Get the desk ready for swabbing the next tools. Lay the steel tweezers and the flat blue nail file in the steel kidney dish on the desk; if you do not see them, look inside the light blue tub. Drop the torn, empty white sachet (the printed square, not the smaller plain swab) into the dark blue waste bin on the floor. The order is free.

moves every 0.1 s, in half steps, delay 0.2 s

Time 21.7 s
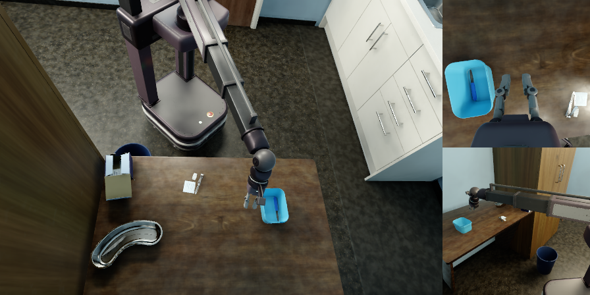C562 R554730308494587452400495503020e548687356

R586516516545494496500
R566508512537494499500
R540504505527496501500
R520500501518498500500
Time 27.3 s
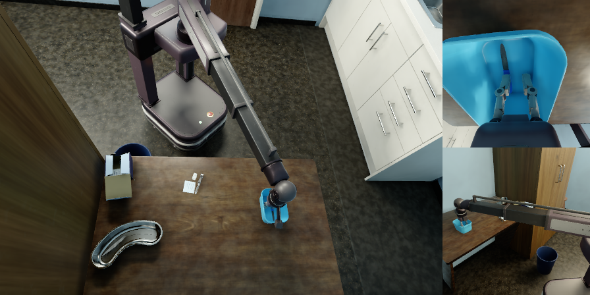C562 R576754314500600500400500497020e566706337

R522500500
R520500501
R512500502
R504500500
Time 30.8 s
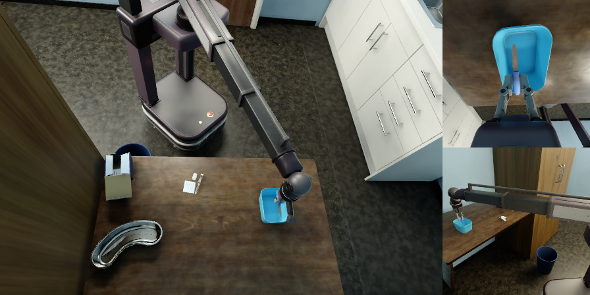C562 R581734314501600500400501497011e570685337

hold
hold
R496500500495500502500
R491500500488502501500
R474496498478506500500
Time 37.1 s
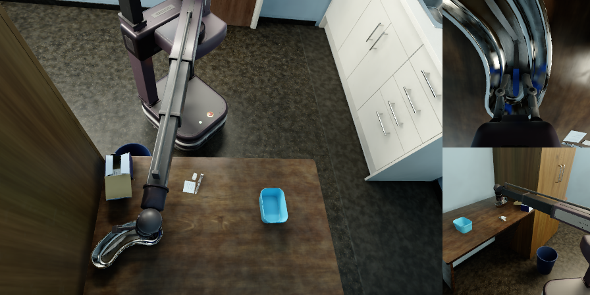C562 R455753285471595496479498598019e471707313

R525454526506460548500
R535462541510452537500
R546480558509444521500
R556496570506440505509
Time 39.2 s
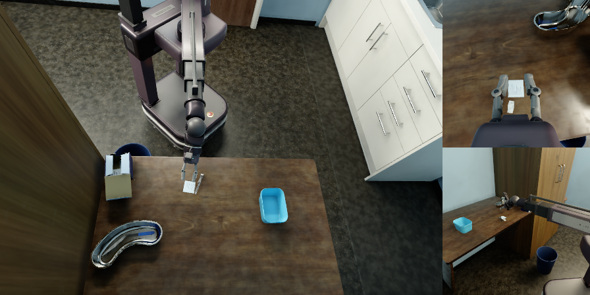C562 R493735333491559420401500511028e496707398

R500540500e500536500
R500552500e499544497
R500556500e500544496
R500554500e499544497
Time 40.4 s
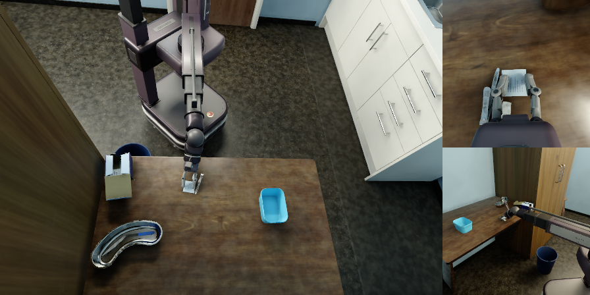C562 R494756334492558419401501511028e496728398

R501508498504500500490
R501510498504500500490
R499510497504500502490
R497510496505500503490
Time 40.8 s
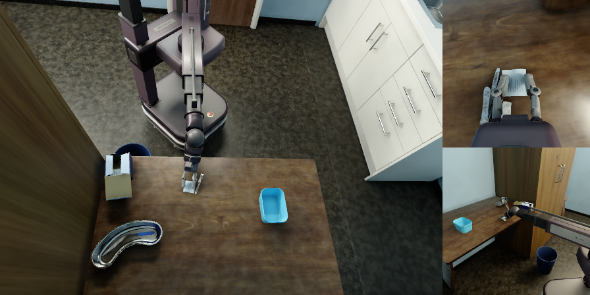C562 R494756334492558419401501511025e496728398

R497510496505500503490
R497510496506502501493
R497510496506502501495
hold
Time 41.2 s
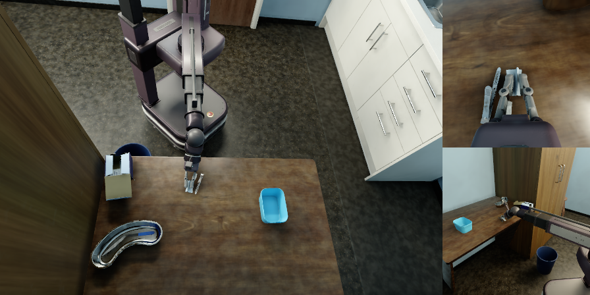C562 R494756334492558419401501510008e496728399

hold
R497506496504500502500
R497498496497500501500
R497488496491502500500
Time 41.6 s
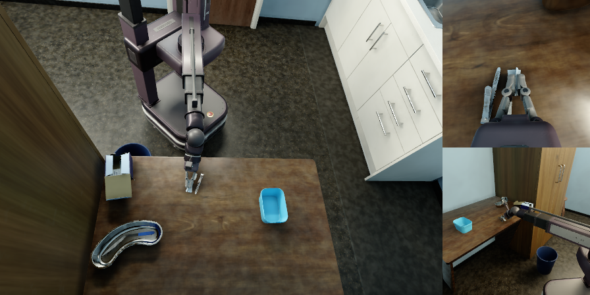C562 R494756334492558419401501510002e496728399

R499472497481502501500
R499458502474500502500
R499462502478500504500
R500472500484500505500
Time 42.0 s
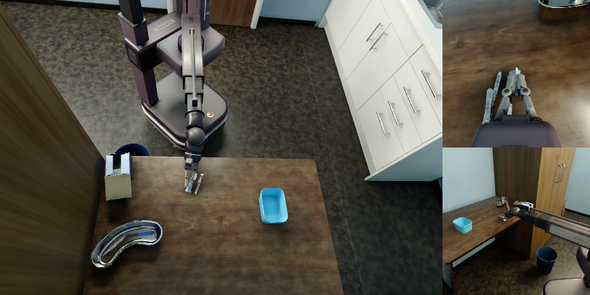C562 R494752333491549413401501511002e496728401

R502486501
hold
R500498500497500501500
hold
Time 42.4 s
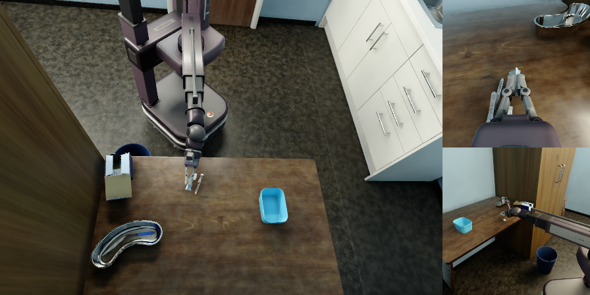C562 R494748334490540409401500511002e496728404

hold
R495498504500500504500
R489494512498502512500
R465490536499508529500
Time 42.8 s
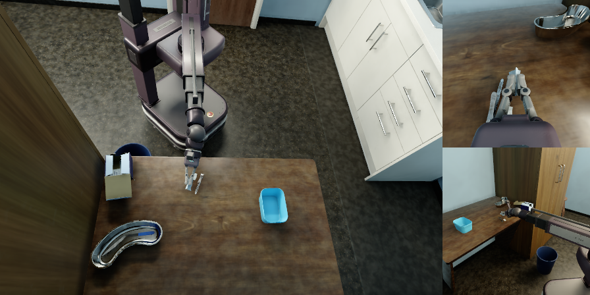C562 R493747334489539408401498511002e496728404

R442488560502514544500
R424488575505524543500
R417490581505534534500
R413494583505540521500
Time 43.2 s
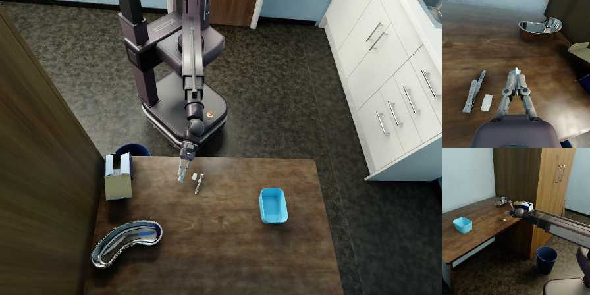C562 R482745345470534411406472521002e494728414

R411496584503544511500
R411500584503548504500
R413502583499552497500
R412504582497552492500
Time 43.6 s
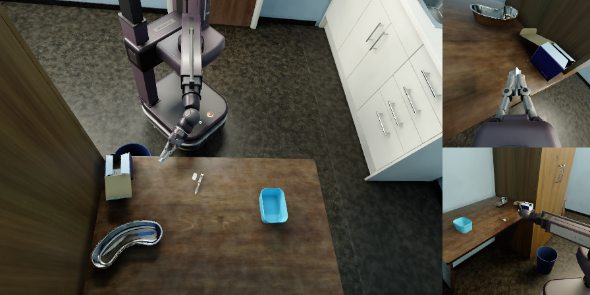C562 R463744364441533426420462547002e490728425

R412506582495552488500
R412512582492554485500
R413518581491556482500
R413530579490558477500
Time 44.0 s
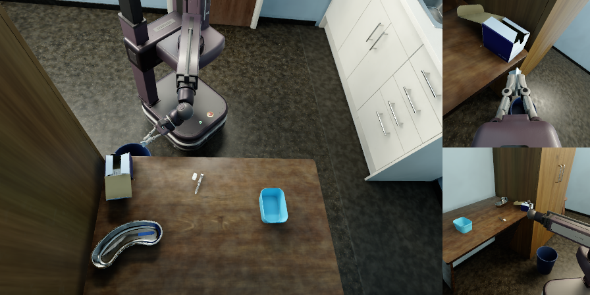C562 R446745380422535448438469572002e485728430

R416540578489558469500
R417542576488556467500
R418540574485556468500
R419536573484556474500
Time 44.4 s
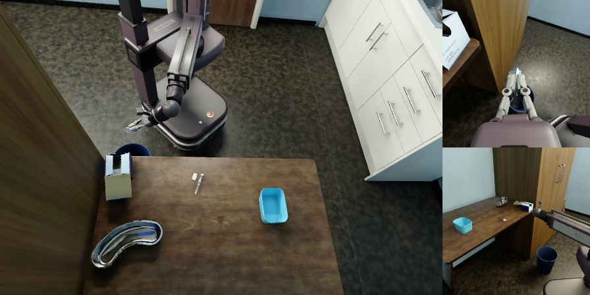C562 R427752397415548480469484594002e474728432

R422530572486554479500
R434520560490544485500
R450510544493534492500
R471504525495522497500
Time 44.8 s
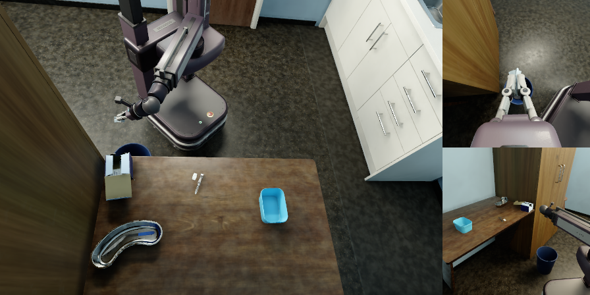C562 R408759414422563508509498600002e454728435

R487500511498510499500
hold
R498500499
hold
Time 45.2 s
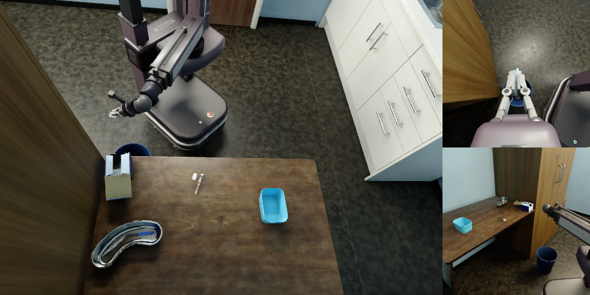C562 R404759418424564514518500598002e450728435

R500500500
hold
R500502500
R500508500e500508500
R500516500e500518500
R500524500e500526500
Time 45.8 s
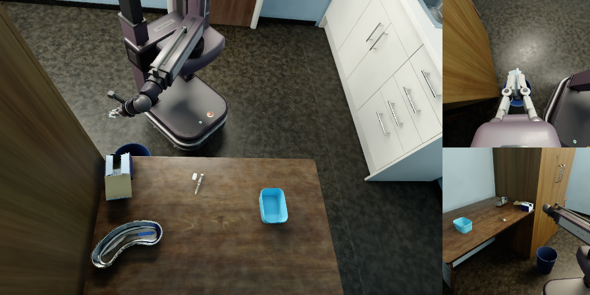C562 R404760418424564514518500598002e450729435

R500530500e500530500
R500538500e500536500
R500544500e500542500
R500548500e498544499
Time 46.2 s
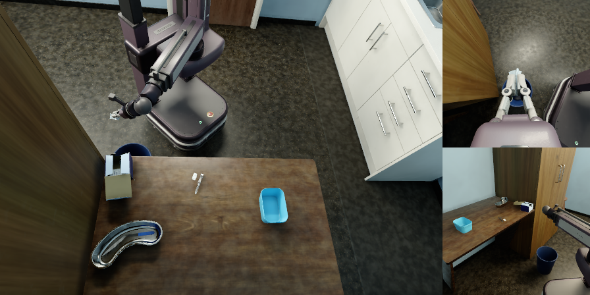C562 R404764418424564514518500598002e450733435

R501554498e497544501
R501558498e496544500
R500554500e497544501
R500550500e499544502
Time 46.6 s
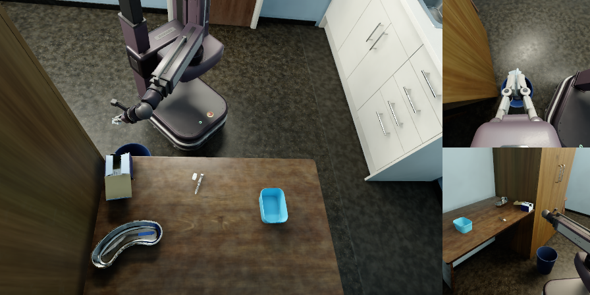C562 R404775418425565514518500598002e450743435

R500552500e500544500
R500550500e500544500
R500550500e500544500
R502550501e500544500
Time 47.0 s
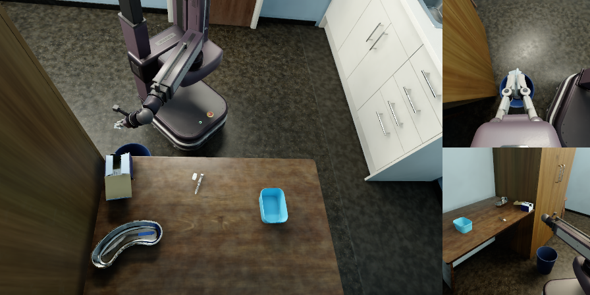C562 R404786418426565514518500598002e449756435

R502550501e500544500
R500550500e500544500
R500552500e498544499
R500552500e498544499
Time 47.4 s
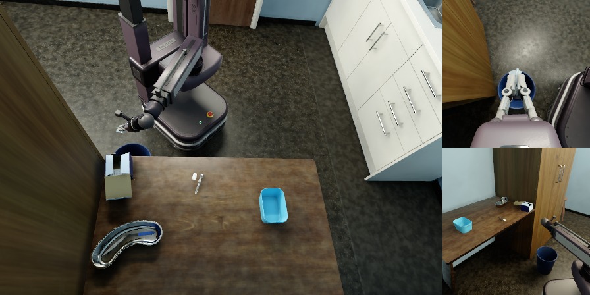C562 R404795418425565514518500598002e450763435

R500552500e498544499
R500552500e498544499
R501552498e498544499
R501550498e500544500
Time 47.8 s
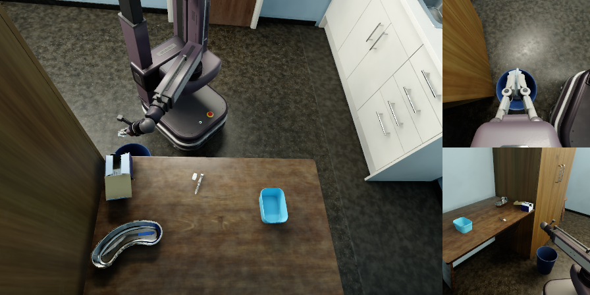C562 R404805418426565514518500598002e450773435

R500550500e500544500
R500550500e499544502
R500554500e497544501
R500552500e497544501
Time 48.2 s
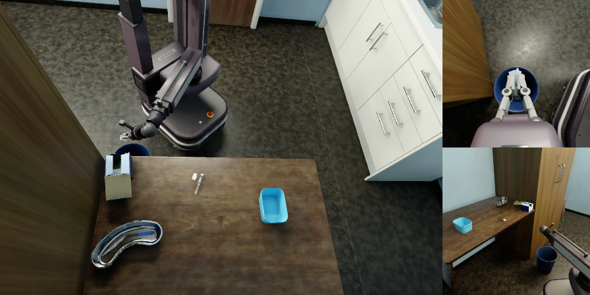C562 R404815418425565514518500598002e450783435

R500550500e500544500
R500552500e500544500
R500552500e500544500
R500552500e500544500
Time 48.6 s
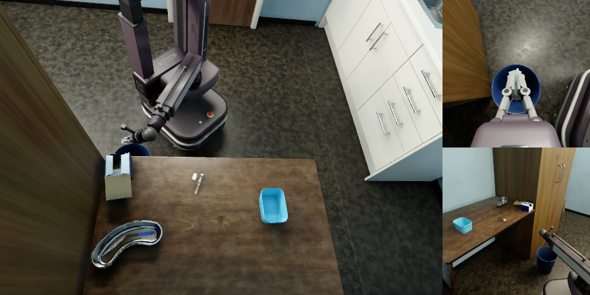C562 R404826418426565514518500598002e450796435

R500550500e500544500
R500550500e500544500
R500552500e500544500
R500550500e500544500
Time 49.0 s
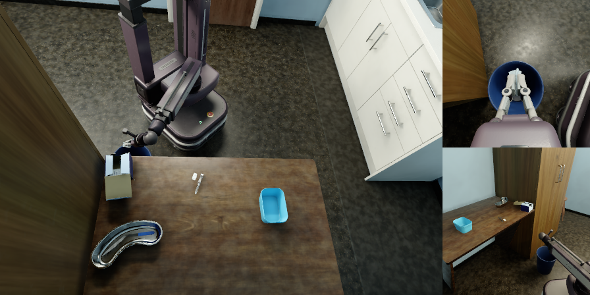C562 R404835418426565514518500598002e450803435

R500548500e500544500
R500544500e503544499
R500538500e503542499
R500530500e503532499
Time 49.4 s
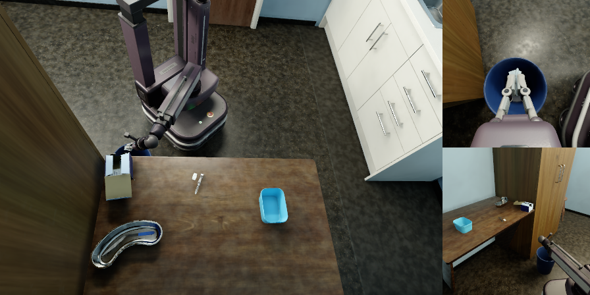C562 R404845418425565514518500598002e450813435

R502520501e500520500
R503512499e500512500
hold
hold
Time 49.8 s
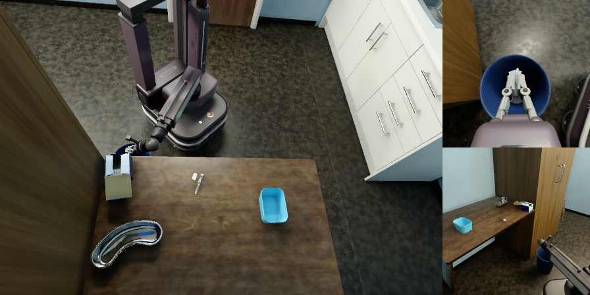C562 R404852418424564514518500598002e450821435

hold
hold
R500500500500500500540
R500500500500500500540
R500500500500500500540
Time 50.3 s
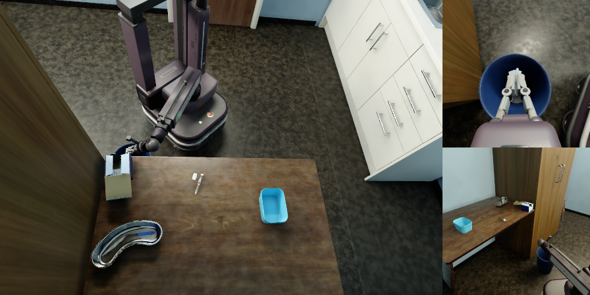C562 R404852418424564514518500598002e450821435

R500500500500500500540
hold
hold
hold
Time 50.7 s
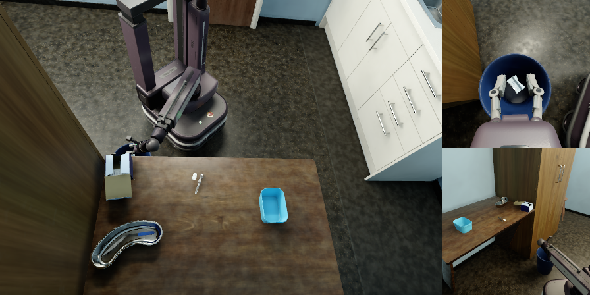C562 R404852418424564514518500598041e450821435

hold
hold
hold
hold
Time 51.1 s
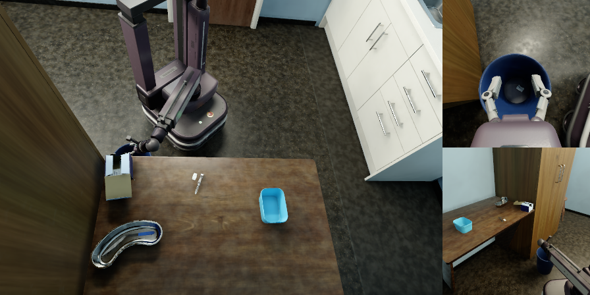C562 R404852418424564514518500598050e450821435

hold
R500496500
R500484500e500484500
R500466500e500468500
R500454500e500458500
R500450500e500454500
R500458500e500456500
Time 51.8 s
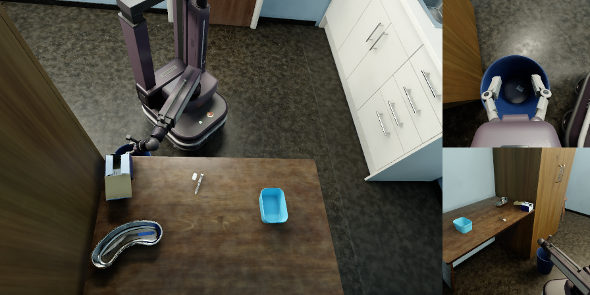C562 R404849418424564514518500598050e450818435

R500470500e498470499
hold
hold
hold
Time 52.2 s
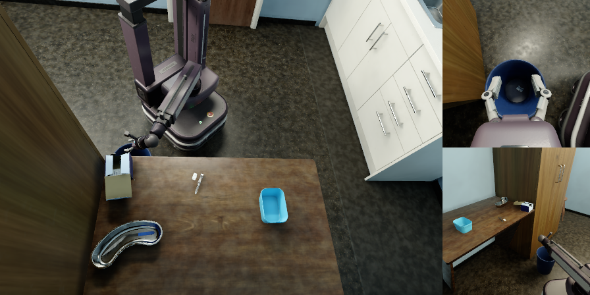C562 R404840418424564514518500598050e450809435

hold
hold
hold
hold
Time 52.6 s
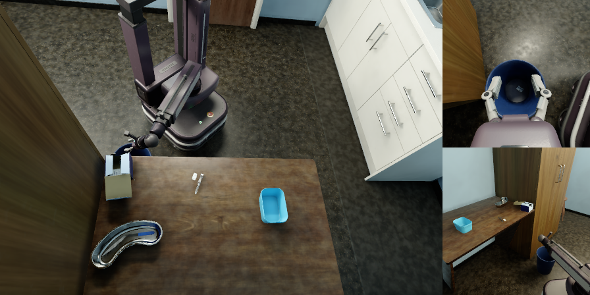C562 R404840418424564514518500598050e450808435

hold
hold
hold
hold
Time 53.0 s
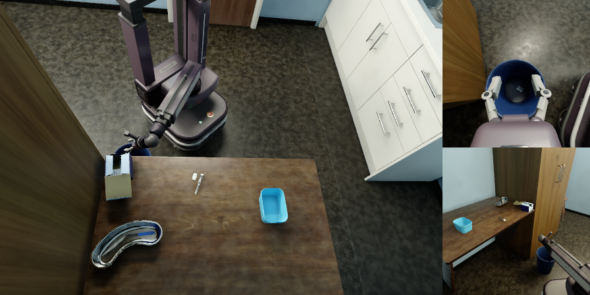C562 R404840418424564514518500598050e450808435

hold
hold
hold
hold
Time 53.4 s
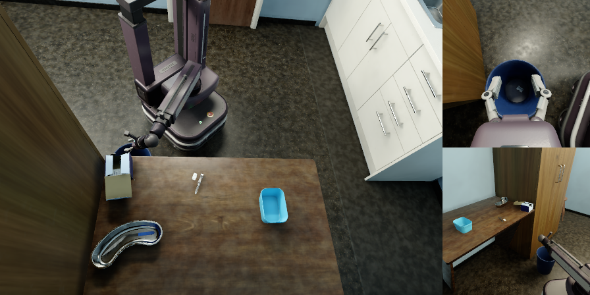C562 R404840418424564514518500598050e450808435

done
